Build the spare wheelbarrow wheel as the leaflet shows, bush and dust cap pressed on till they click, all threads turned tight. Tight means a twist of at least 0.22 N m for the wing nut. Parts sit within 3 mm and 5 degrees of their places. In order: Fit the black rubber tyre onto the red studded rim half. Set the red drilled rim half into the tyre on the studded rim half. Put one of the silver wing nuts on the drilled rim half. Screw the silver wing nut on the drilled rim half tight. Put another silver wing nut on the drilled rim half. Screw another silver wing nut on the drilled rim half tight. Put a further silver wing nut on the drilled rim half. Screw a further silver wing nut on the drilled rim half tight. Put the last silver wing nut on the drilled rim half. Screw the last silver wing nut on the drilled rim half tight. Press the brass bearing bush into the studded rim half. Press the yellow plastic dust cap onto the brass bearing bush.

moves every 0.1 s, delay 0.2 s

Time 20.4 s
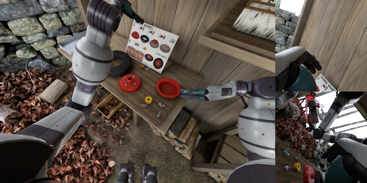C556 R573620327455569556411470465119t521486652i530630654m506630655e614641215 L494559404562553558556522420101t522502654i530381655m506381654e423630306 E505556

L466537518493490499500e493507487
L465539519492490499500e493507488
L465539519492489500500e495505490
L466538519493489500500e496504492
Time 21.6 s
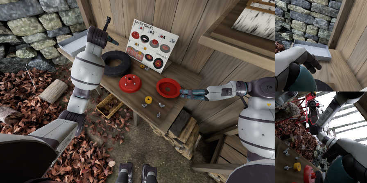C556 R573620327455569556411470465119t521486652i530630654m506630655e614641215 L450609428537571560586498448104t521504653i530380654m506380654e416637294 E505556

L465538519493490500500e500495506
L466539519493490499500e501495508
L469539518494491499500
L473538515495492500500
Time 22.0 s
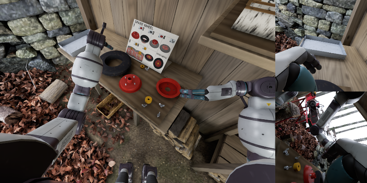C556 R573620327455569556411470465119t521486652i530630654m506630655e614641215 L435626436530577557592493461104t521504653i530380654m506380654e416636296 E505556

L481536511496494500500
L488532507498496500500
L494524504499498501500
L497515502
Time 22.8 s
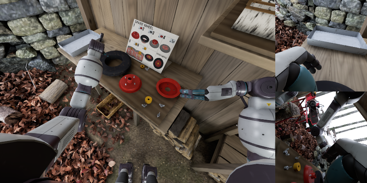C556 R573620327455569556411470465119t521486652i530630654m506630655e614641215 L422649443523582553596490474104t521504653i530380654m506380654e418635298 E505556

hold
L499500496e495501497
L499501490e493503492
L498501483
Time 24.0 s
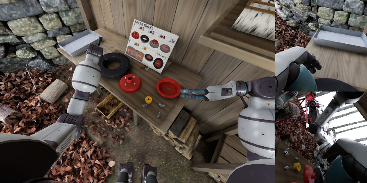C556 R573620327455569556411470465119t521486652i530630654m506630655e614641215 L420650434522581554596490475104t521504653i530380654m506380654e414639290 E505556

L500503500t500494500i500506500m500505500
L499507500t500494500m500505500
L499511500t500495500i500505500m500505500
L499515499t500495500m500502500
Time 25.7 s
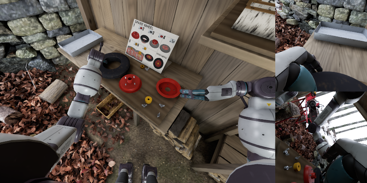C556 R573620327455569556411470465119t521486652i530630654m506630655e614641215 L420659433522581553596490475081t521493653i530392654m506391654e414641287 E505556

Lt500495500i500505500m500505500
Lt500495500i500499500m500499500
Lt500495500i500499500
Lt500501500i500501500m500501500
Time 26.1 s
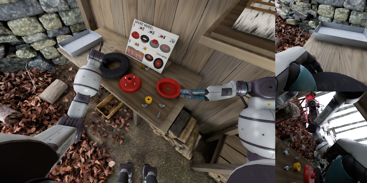C556 R573620327455569556411470465119t521486652i530630654m506630655e614641215 L420659433522581553596490475071t521488653i530397655m506396655e414640287 E505556

Lt501482498i500514499m500508499
Lt503463493i500527497m500515498
Lt504449486i500535493m500519496
hold
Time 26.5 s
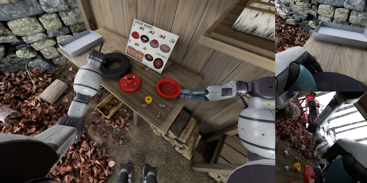C556 R573620327455569556411470465119t521486652i530630654m506630655e614641215 L420659433522581553596490475067t521484653i530398654m506396654e414641287 E505556

L500497500t505447484i499536492m500520496
L500494500t505448484
L500486500500501499500
L500476499
L500465499500500498500
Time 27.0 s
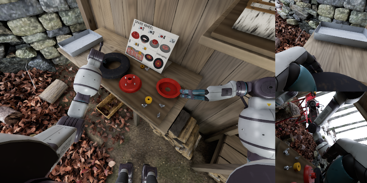C556 R573620327455569556411470465119t521486652i530630654m506630655e615641215 L420657433523582553596490475065t520484653i530399654m506397654e415640287 E505556

L501456496500500496500e496492510
L504455492500500495500t515447484i499533493e496493509
L508461487499500494500e500496506
L515474480t519446484m499522495e504502499
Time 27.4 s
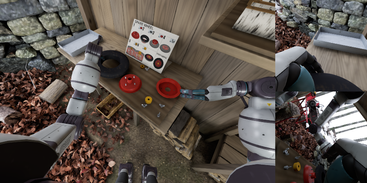C557 R573619327455569556411470465119t521486652i530630654m506630655e614641215 L420644432522581555596490475065t510484652i530401654m507396654e414639289 E505556

L521481475e506506493
L526491469498501496500t518446484m499521496e509510487
L529496466e511513483
L530499464e512513481
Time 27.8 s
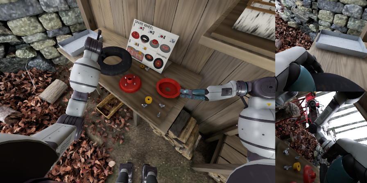C557 R573620327455569556411470465119t521486652i530630654m506630655e614641215 L427634424524580555596489475065t514484653i530401654m506397654e414639289 E505556

L530500464e512513481
L530500464t517445483e512512481
L531501464e513512481
L530500465e514511481
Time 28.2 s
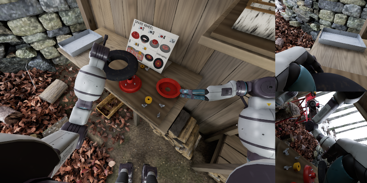C556 R573620327455569556411470465119t521486652i530630654m506630655e614641215 L439634410524580555596489474066t517485653i530401654m506397654e418645281 E505556

L529501465e514511481
L527505469e513510481
L523510473e512510481
L516514480e509508482
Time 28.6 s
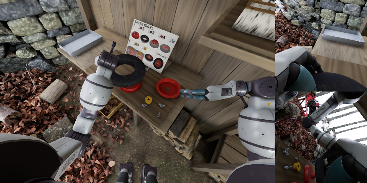C556 R573620327455569556411470465119t521486652i530630654m506630655e614641215 L451636396524580555596489474066t519485653i530401654m506398654e422649272 E505556

L511518486e506507483
L506516493e504505487
L503514497498500494500e503503490
L500510498t515445482m500518496e503502493
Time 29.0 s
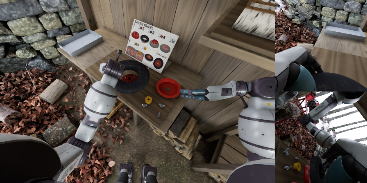C556 R573620327455569556411470465119t521486652i530630654m506630655e614641215 L457642389524581554596489474066t519485653i530401654m506398654e424653264 E505556

L500505499e502502496
hold
L500499499499500495500
hold
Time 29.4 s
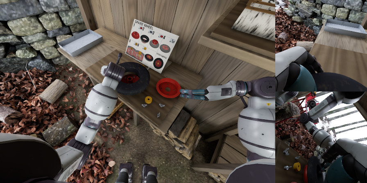C556 R573620327455569556411470465119t521486652i530630654m506630655e614641215 L458647389525581553596487474065t520485653i530400654m506398654e425653261 E505556

L499497498499500495500
hold
L500497498499500495500
L501496497
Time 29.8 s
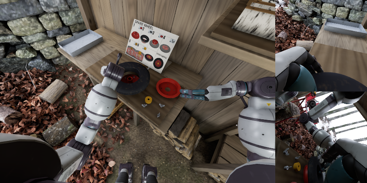C556 R573620327455569556411470465119t521486652i530630654m506630655e614641215 L458647388526580554596486474065t521485654i530400655m506398654e425654261 E505556

L501497496498500495500
L501497495
L501498494
L501501495
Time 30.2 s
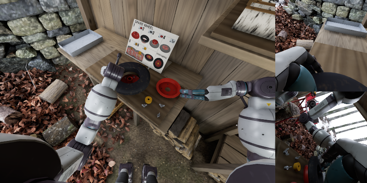C556 R573620327455569556411470465119t521486652i530630654m506630655e614641215 L458647388527580553595485474065t521485654i530400655m506398654e425654261 E505556

L500505497
L499508499
L499509499
L500510499
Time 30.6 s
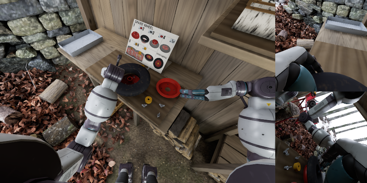C556 R573620327455569556411470465119t521486652i530630654m506630655e614641215 L458649386527580553595485474065t521485653i530400655m506398654e425654259 E505556

L500509499e498501495
L500509498
L499508499
L500506499
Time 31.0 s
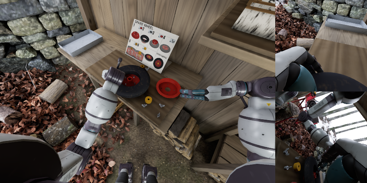C556 R573620327455569556411470465119t521486652i530630654m506630655e614641215 L458655386527580553595485474065t521485653i530400655m506398654e425655257 E505556

L500503499
hold
hold
hold
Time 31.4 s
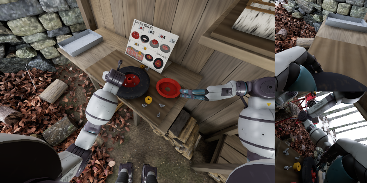C556 R573620327455569556411470465119t521486652i530630654m506630655e614641215 L458658387527580553595485474065t522485654i530400655m506398654e424655255 E505556

hold
L500501500500499500500t507471496i499518498m500509499
Lt499500500i500501500m500501500
Lt500501500i500499500m500499500
Li500499500
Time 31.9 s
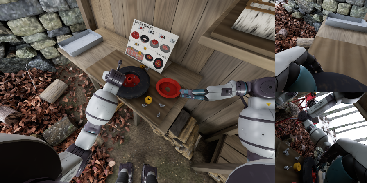C556 R573620327455569556411470465119t521486652i530630654m506630655e614641215 L458658387526580553596486475066t522485654i530400655m506398654e424655255 E505556

Lt500499500i500499500m500499500
Li500499500m500499500
Lt500502499i500495500m500495500
Lt500505499i500492500m500491500
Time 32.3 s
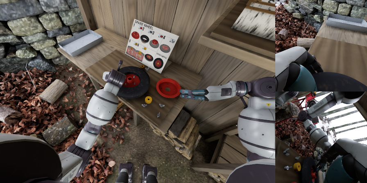C556 R573620327455569556411470465119t521486652i530630654m506630655e614641215 L458658387526580553596485475071t522489654i530398655m506397654e425655255 E505556

Lt499508499i500490500m500489500
Lt499508500i500490500m500489500
Lt500506500i500492500m500492500
Lt500503500m500496500
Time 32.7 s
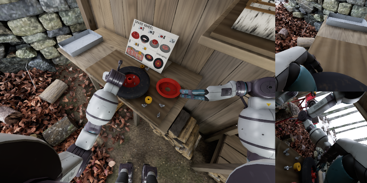C556 R573620327455569556411470465119t521486652i530630654m506630655e614641215 L458658386527580553596484475084t522493653i530390655m506388654e425655255 E505556

L500498500i500499500m500499500
L500495500t500499500i500502500m500502500
L500491500
L500486500i500503500m500503500
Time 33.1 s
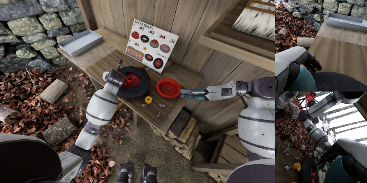C556 R573620327455569556411470465119t521486652i530630654m506630655e614641215 L458658386527580553596484475097t521499653i530383655m506381654e425655255 E505556

L500485500m500503500
L500486500m500503500e498498508
L502485500
L504479500
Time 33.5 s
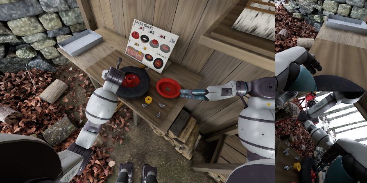C556 R573620327455569556411470465119t521486652i530630654m506630655e614641215 L458652386527580553596484475093t521498653i530386655m506384654e425655258 E505556

L509476499
L514478497
L516484497
L514489498e506498508
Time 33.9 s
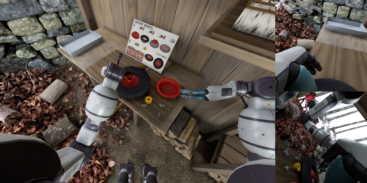C556 R573620327455569556411470465119t521486652i530630654m506630655e615641215 L460645386527580553596484475092t521498653i530386655m506385654e427654261 E505556

L509496499e502499504
hold
hold
hold
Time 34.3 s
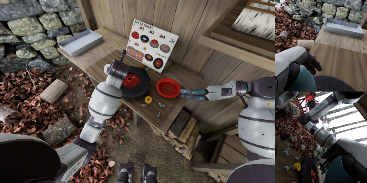C556 R573620327455569556411470465119t521486652i530630654m506630655e614641215 L465640385527580553596485475092t521498653i530386655m506385654e430654264 E505556

hold
Lt500501501i499499500m500501500
Lt500504501i497495500m500515498
Lt500509500i495490500m500539481
Lt500512499i493488499m502553455
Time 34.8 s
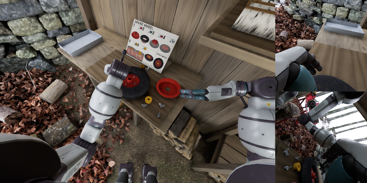C556 R573620327455569556411470465119t521486652i530630654m506630655e614641215 L466641385527580553596484475092t521498653i530386655m506386654e430654264 E505556

Lt500511498i494491498m502540450
hold
hold
Lm501502492
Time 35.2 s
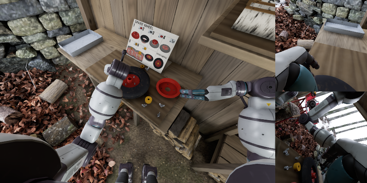C556 R573620327455569556411470465119t521486652i530630654m506630655e614641215 L466641385527580553596484475084t521511652i523372653m508441611e430654264 E505556

Lm501500494
hold
hold
hold
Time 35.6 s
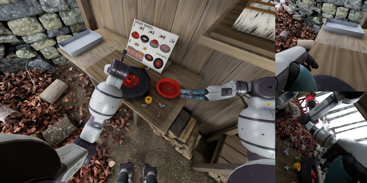C556 R573620327455569556411470465119t521486652i530630654m506630655e614641215 L466641385527580553596484475085t521514652i521371653m509446595e430654264 E505556

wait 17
L506500499500504501500t500492502i500502501
L513500497500508503500t500489502i500505502
L523500496500514505500t500487501i500508501
L531500495500519507500t500489500i500509501
L537500494501523508500t500497500i500508500e482496504
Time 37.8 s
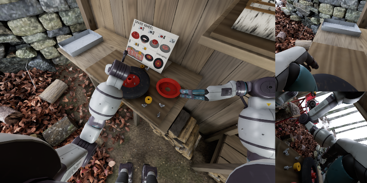C556 R573620327455569556411470465119t521486652i530630654m506630655e614641215 L468641385528581552594486470078t521507653i521373654m509446593e429654264 E505556

L538500494501526509500t500497500i500505498e478494507
L537500494501527509500t500487501i500505501m500500498e479493509
L535499495500526508500t500499500i500494499m500500499e481492511
L535500495500526508500t500502500i500497499e482491513
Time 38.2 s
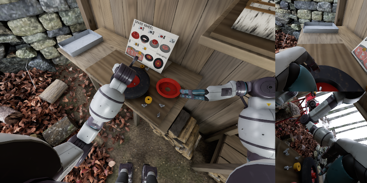C556 R573620327455569556411470465119t521486652i530630654m506630655e614641215 L483641382533584543582497443062t521499653i521387656m509446593e423652266 E505556

L535499495501527509500t500505499i500501498e483490516
L534500495500527509500t500496500i500504500e484489518
L533499495500526508500t501474499i501519502m500500498e486488520
L532498496500526508500t500501500i500498499m500500501e488486522
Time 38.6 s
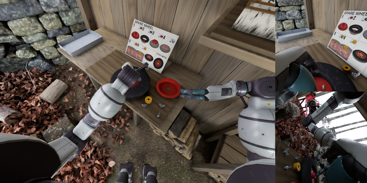C556 R573620327455569556411470465119t521486652i530630654m506630655e614641215 L497641379535589531555507417060t521496654i521386656m509446592e416648272 E505556

L533500496500526508500e490486523
L533499496501527508500i500490498e492485526
L533499495500527508500i500499499e495484527
L534500495500526509500e499484528
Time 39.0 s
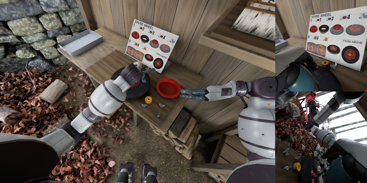C556 R573620327455569556411470465119t521486652i530630654m506630655e614641215 L511641376532593518520512403053t521491654i521388655m509446593e412643281 E505556

L535498496500526508500e502482530
L535500495500526508500
L536499494500526508500
L537499494500526509500
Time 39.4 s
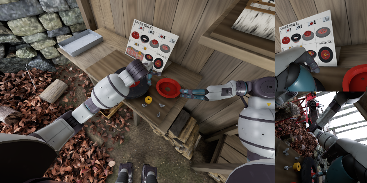C556 R573620327455569556411470465119t521486652i530630654m506630655e614641215 L524641374524597509482513403059t521496653i521388655m509446593e412636293 E505556

L539499494500527509500
L541501494500526508500
L541504494500525508500
L538511494500523507500
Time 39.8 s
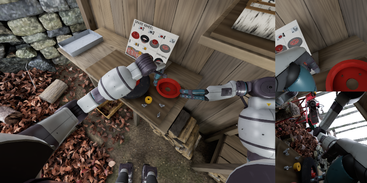C556 R573620327455569556411470465119t521486652i530630654m506630655e614641215 L539642371513599502446509416059t521496653i521387654m509446593e418629305 E505556

L532518494500519506500
L522524496500513504500
L513525498500507502500
L505520500500503500500
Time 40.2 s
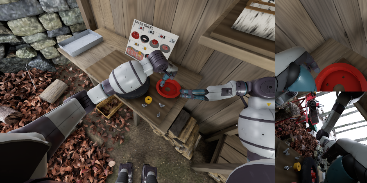C556 R573620327455570556411470465119t521486652i530630654m506630655e614641215 L553646368502600500421501438059t521496653i521387654m509446593e428623315 E505556

L502514499e499502498
L500507500
L500502500500500500500
hold
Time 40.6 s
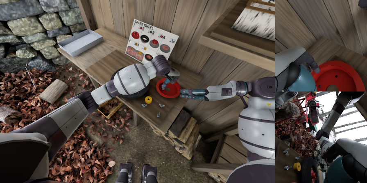C556 R573620327455569556411470465119t521486652i530630654m506630655e614641215 L557655367500600500417500444059t521496653i521387654m509446593e430624314 E505556

hold
L500503498
L500506495
L499511493
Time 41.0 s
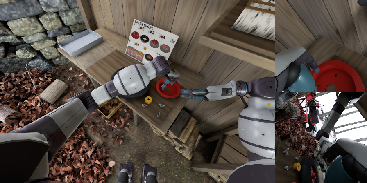C556 R573620327455569556411470465119t521486652i530630654m506630655e614641215 L557655367500600500417500444059t521496653i521387654m509446593e430624314 E505556

L499513494
L500512496
L500508499
L500504500
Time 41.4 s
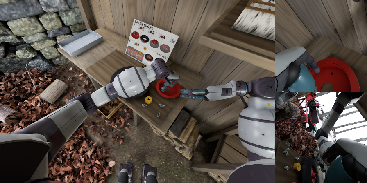C556 R573620327455569556411470465119t521486652i530630654m506630655e614641215 L557659365500600500417500444059t521496653i521387654m509446593e429626312 E505556

hold
hold
L500501500t500502500i500499500
L500503500t500506500i500495500
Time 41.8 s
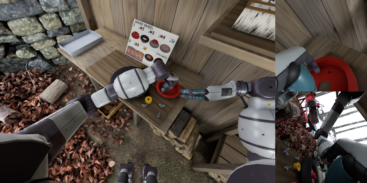C556 R573620327455569556411470465119t521486652i530630654m506630655e614641215 L557661365500600500417500444059t521496653i521387654m509446593e429626311 E505556

Lt500509500i500492500
Lt500510500i500490500
Lt500511499i500490499
Lt500513497i500490498
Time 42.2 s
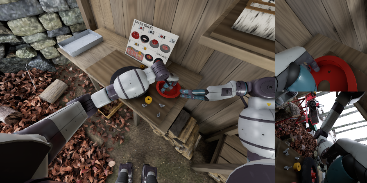C556 R573620327455569556411470465119t521486652i530630654m506630655e614641215 L557662365500600500417500444069t521502654i521380655m509446593e429627311 E505556

Lt500515496i500489497
Lt500517495i500487496
Lt500518494i500485495
Lt501520493i501483494
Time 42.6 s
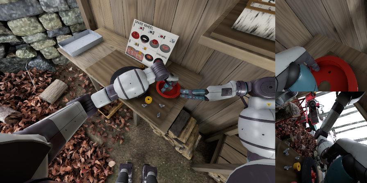C556 R573620327455569556411470465119t521486652i530630654m506630655e614641215 L557662365500600500417500444071t521504654i522380656m509446593e429627311 E505556

Lt501521492i501481493
Lt502523492i500478492
Lt502525491i499476491
Lt502525492i499474490
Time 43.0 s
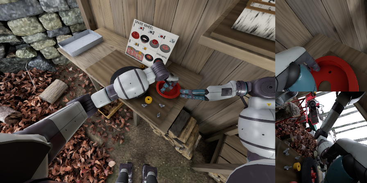C556 R573620327455569556411470465119t521486652i530630654m506630655e614641215 L557662365500600500417500444071t523505653i523381656m509446593e429627311 E505556

Li499472489
Li499470488
Lt499525491i499469487
Li499467485
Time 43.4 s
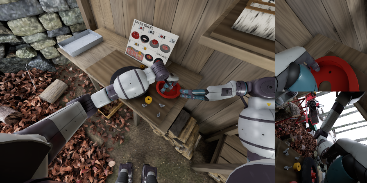C556 R573620327455569556411470465119t521486652i530630654m506630655e614641215 L557662365500600500417500444071t524505654i522381656m509446593e429627311 E505556

Lt498526490i499466484
Lt498528490i499465483
L501497500t500530490i500465483
L500492500t501531490i500465482
L500480500t501531489i500465482
